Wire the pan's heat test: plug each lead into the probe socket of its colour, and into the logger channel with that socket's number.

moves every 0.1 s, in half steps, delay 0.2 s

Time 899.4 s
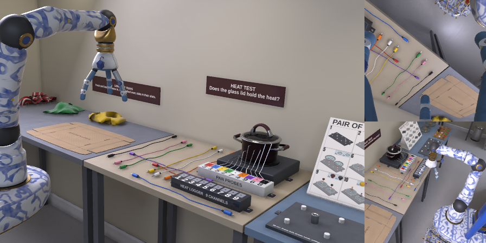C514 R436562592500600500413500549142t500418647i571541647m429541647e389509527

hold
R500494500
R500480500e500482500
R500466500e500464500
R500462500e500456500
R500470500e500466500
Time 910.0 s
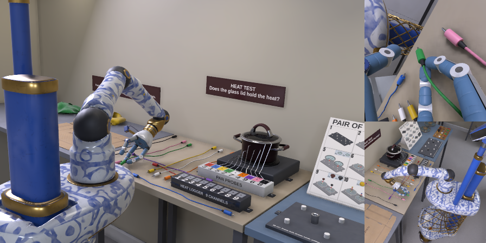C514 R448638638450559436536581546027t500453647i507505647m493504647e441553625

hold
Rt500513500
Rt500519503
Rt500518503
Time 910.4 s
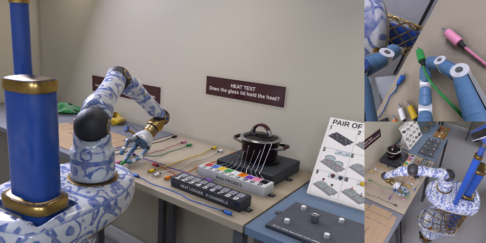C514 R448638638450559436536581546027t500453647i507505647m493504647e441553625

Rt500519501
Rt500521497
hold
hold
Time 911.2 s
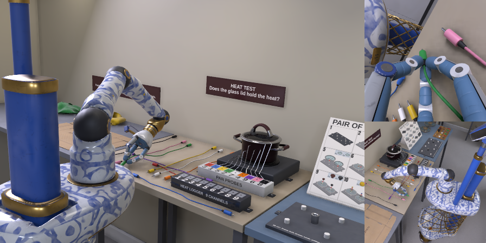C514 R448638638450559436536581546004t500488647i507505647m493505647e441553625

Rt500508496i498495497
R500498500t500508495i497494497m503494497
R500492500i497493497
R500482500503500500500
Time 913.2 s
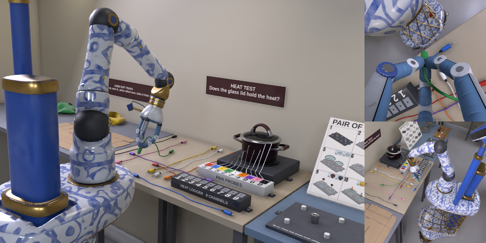C514 R471610604473593475522532592002t500490647i508504646m493504646e439501579

R620504461526482484500
R614506461527482482500
R597512466525480482500
R576520472523482484500
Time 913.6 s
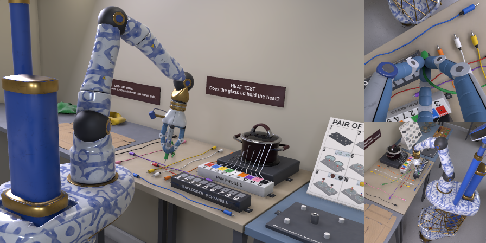C514 R499611595485599494509508599002t500490647i508504646m493504646e449500574

R547526483520484484500
R523530489517488486500
R507524496512492489500
R501516499507494493500
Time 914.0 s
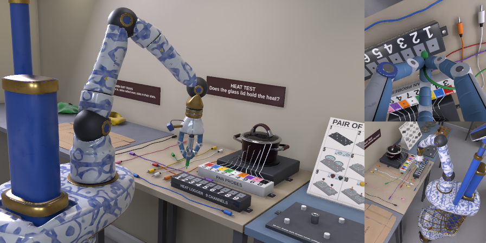C514 R512615591494600507498493600002t500490647i508504646m493504646e455501572

R499508499504496496500
hold
hold
hold
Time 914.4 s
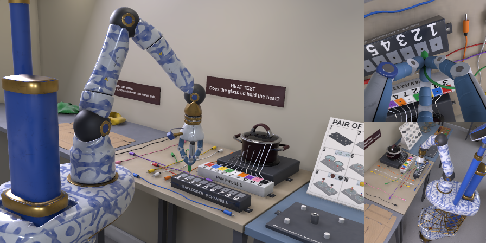C514 R513619590499599514492486599002t500490647i508504646m493504646e456500570

R506506500
R508512500
R508516500
R504514499
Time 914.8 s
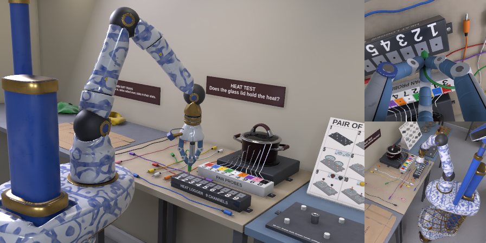C514 R514620590499599514492486599002t500490647i508504646m493504646e457501571

R501512499
R500510500
hold
hold
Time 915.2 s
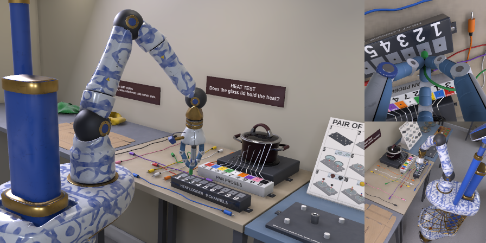C514 R514623590499599514492486599002t500490647i508504646m493504646e459502573

hold
hold
R498502504489500500500e489508527
R498506507479500498500
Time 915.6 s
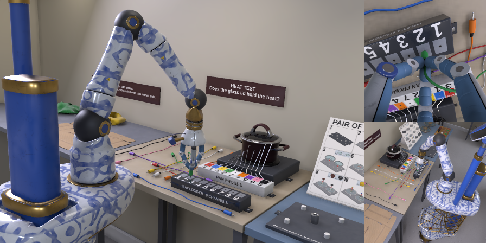C514 R514623590499599514492486599002t500490647i508504646m493504646e459502573

R497514508479500498500
R497522503487500498500
R500526500493500498500
R500526500t500500501i498501500m500500501
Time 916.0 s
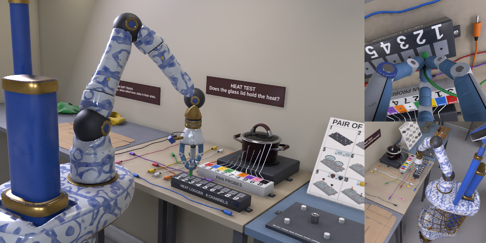C514 R514625591500600502492498600002t500490646i508504646m493504646e457505580

R500516500i497501501
R499510499m501499502
R499502499i496501502m501498502
R499494499i495501501m502497502
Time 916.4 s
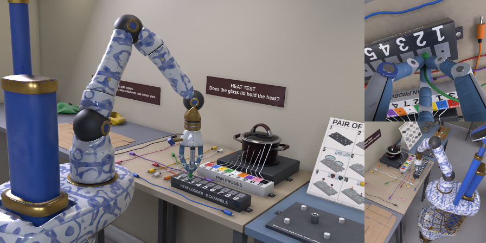C514 R514627591501600500492500600003t500490647i508505647m492505647e458506582

Rt500501499i495500500m503496500
R501498499
Rt500502498i503498497m500500497
Ri508499498m496502498
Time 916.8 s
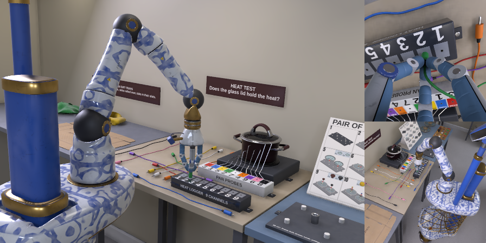C514 R514626591501600500492500600004t500489647i507506649m491505650e457505581

Ri507500499m496503499
Rt500501500i500501502m499500501
Rt500498501i495502502m502499502
Rt500497501i495501501m502499501
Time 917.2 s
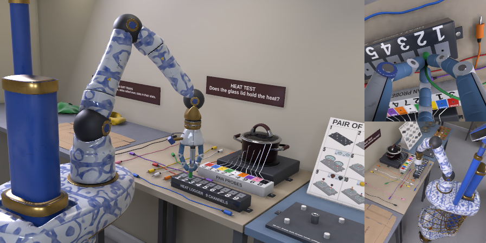C514 R514626591500600500492500600009t500491646i513506648m488507648e457505581

Rt500496501i498501500m500500501
Rt500495500i504502499m496502499
Rt500494500i506503498m495503498
Rt500498500i504501498m497502498
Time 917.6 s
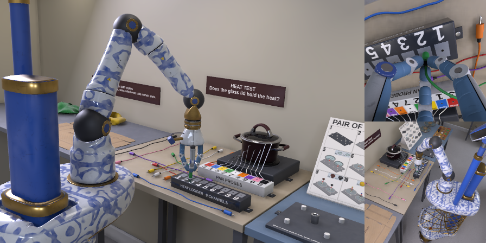C514 R514626591501600500492500600009t500487647i509507649m489506650e457505581

Rt500501499m499501498
Rt500502500i500499499m501500499
R500498500m501499499
R500492500t500501500
R500480500i500499500
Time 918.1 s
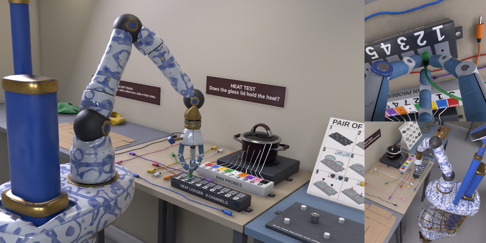C514 R514626591501600500492500600014t500485647i513508647m487508647e457505581

R500462503500502500500
R498448507500504500500
R494444525500510500500
R489450549499516501500
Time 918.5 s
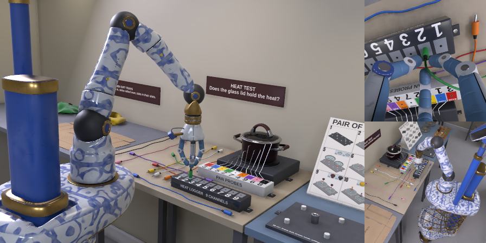C514 R514620591501600500493500600013t500486647i513507647m487507647e455504579

R484466579499522501500
R482484600500526500500
R478494614500528500500e479526562
R477498618500530500500
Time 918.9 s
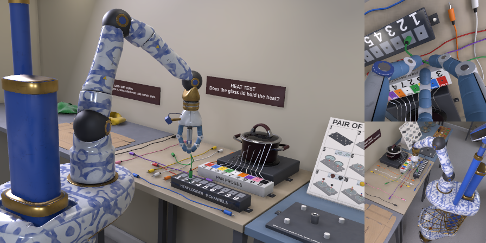C514 R511611604500600499506501600013t500486647i513507647m487507647e449502578

R477500621499530499500
R476502620500528500500
R477510618501528499500
R477520615501530499500
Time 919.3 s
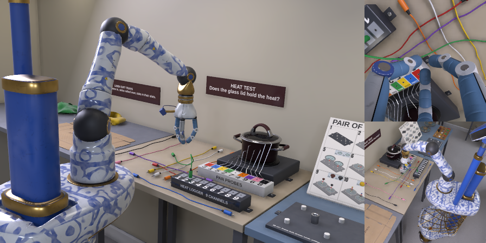C514 R505610632501600497530502595013t500486647i513507647m487507647e444511595

R479536611501530499500
R482548606501530499500
R483556599501528499500e498576562
R482560589501528499500e500578558
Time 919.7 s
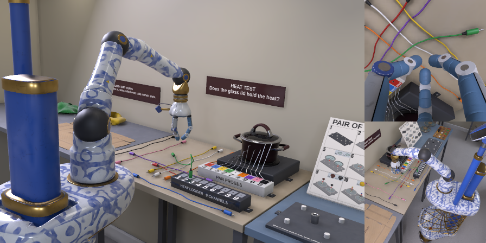C514 R500617656501600497550503587013t500486647i513507647m487507647e442524609

R487560568501528499500
R495554544501524499500
R499538520503518500500
R501524507503512500500
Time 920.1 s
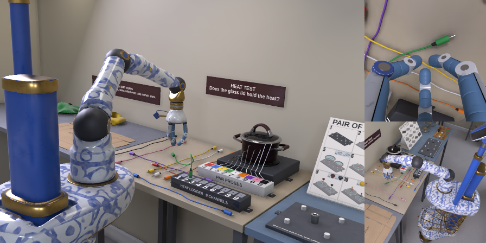C514 R497628670501600496564503576013t500486647i513507647m487507647e442536618

R503512500501506499500
R501504499501502499500
hold
hold
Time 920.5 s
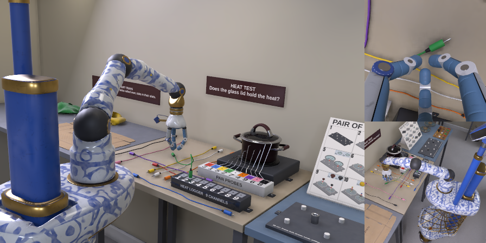C514 R497633671501600496570502571013t500486647i513507647m487507647e443541620

Rt500495500i510506500m496502500
Ri512507500
Ri512507500
Ri514509500
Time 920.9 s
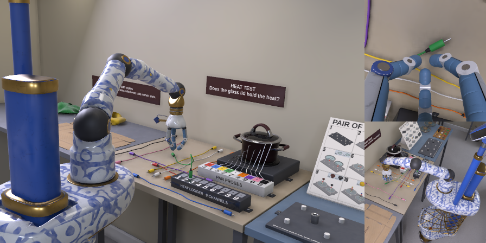C514 R497633671501600497570502571018t500484647i516509647m486508647e443540620

Ri516509500
Ri515509500
hold
hold
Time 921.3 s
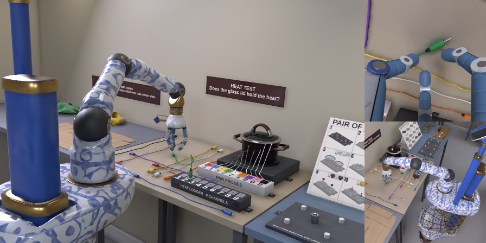C514 R497633671501600497570502571037t500481647i535520647m483509647e443540620

hold
hold
R499512501
R496528501500498500500
R494536500
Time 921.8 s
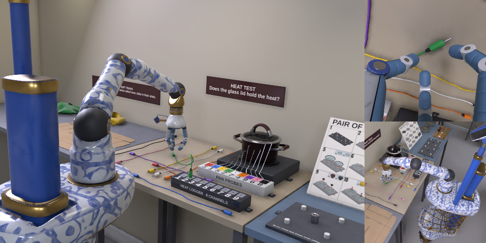C514 R497633671501600497570502571040t500481647i540523647m483509647e443540620

R494536500
R497526500
R500516500
R500508500i501500500
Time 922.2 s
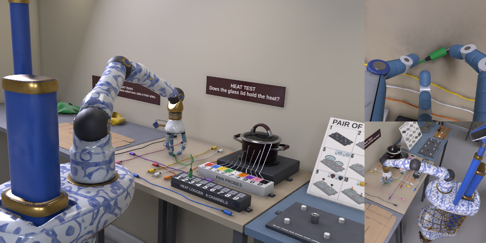C514 R496640672501600496569502572040t500481647i540523647m483509647e443544621

hold
Ri499499500
Ri498499500
hold
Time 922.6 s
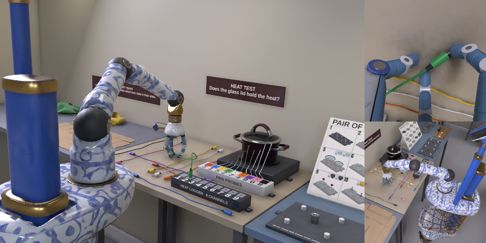C514 R496642672501600497569502572041t500481647i541523646m483509647e443544622

Ri497499500
Rt500511500i497500501m510495500
hold
hold
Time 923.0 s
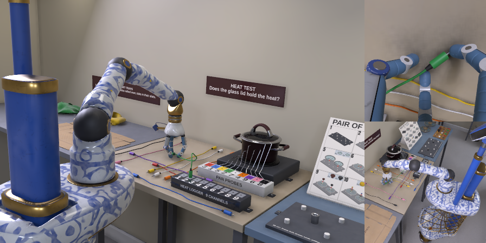C514 R496642672501600497569502572039t500482647i540523646m484509647e443544622

Ri500500501
Ri501500500
Ri502500500
Ri503501499
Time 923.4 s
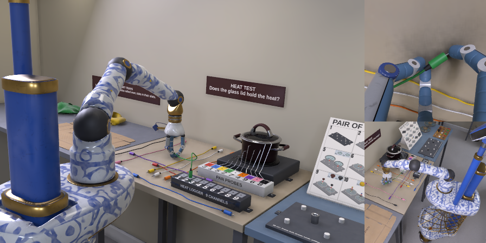C514 R496642672501600497569502572026t500492647i540523647m492505647e443544622

hold
Ri502501499
Ri500501499
Ri499500500
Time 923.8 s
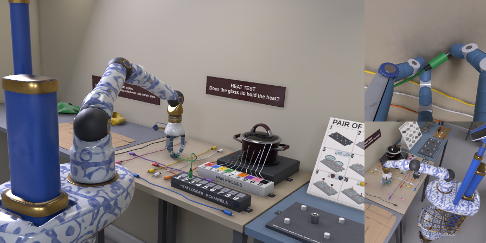C514 R496642672501600497569502572028t500492647i542524646m493505647e443544622

hold
Ri498499501
R501498499504500502500
R502496496522500506500
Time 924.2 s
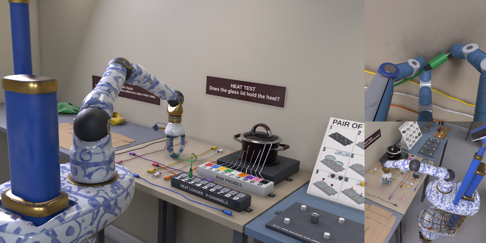C514 R496642672501600497569502572028t500492647i542524646m493505647e443544622

R500494494542500512500e524436464
R500492492558500517500
R500492492565500519500
R502492490567500519500
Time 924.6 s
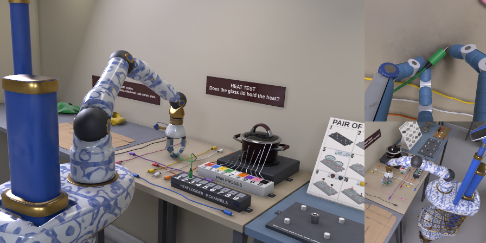C514 R495641672493597523570488571027t500492647i540523647m493505647e449533615

R502492490565500519500e604474435
R503494494558500517500
R503496497545500513500
R504498499525500506500
